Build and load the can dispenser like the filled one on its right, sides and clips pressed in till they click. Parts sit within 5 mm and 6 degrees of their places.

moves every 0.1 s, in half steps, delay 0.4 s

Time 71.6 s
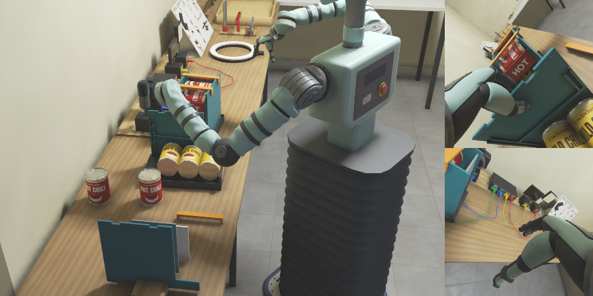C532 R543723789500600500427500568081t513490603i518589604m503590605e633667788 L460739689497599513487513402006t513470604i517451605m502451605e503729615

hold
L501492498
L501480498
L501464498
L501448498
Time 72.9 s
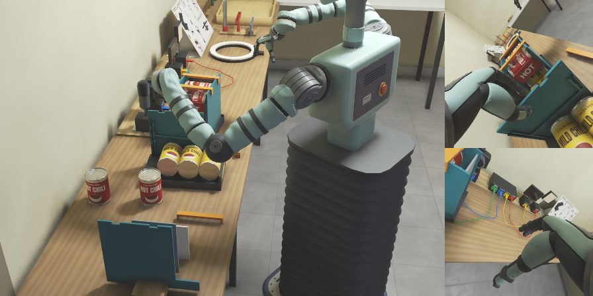C532 R543723789500600500427500568081t513490603i518589604m503590605e633667788 L459726682495599514483513402023t513479604i517443605m503443605e498722610

L486478414502518511500e508480454
L487482425501514508500
L491484440501510508500
L494488457501506506500
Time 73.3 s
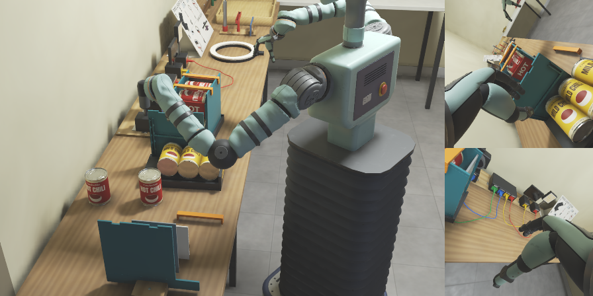C532 R543723789500600500427500568081t513490603i518589604m503590605e633667788 L455722662487597518470514406026t513480604i517442605m503442605e501720598

L498490472500504503500
L501494488499502502500
hold
hold
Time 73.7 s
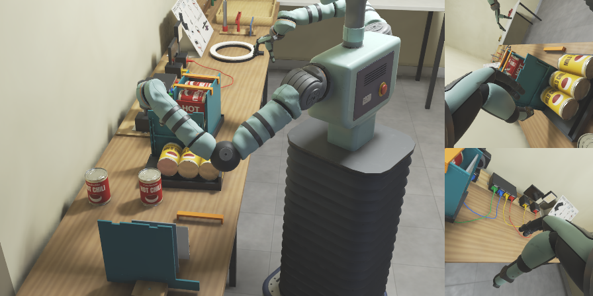C532 R543723789500600500427500568081t513490603i518589604m503590605e633667788 L452718647482596522460513409026t513480604i517442605m503442605e503716589

R503498500 L503496500
B499502501
B496508504
B492518509
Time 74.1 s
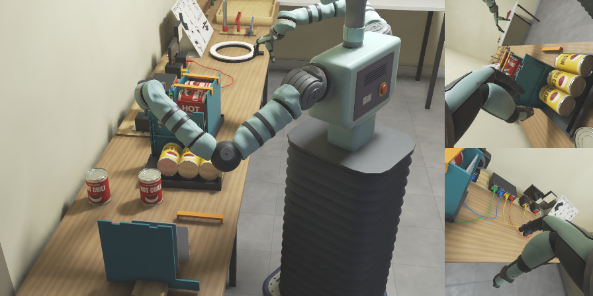C532 R543723789500600500427500568081t513490603i518589604m503590605e633667788 L452718645482596522459513410026t513480604i517442605m503442605e503714587

B487528515
B482537519
B478545523
B475551527
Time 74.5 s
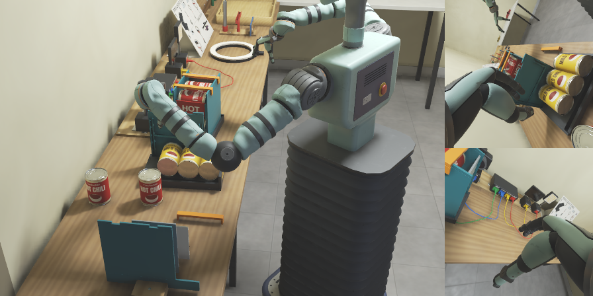C532 R542724787500600499426501567081t513490603i518589604m503590605e632667786 L452717642481596521460512409026t513480604i517442605m503442605e503714585

B472555529
B471557530
B472557530
B473555529
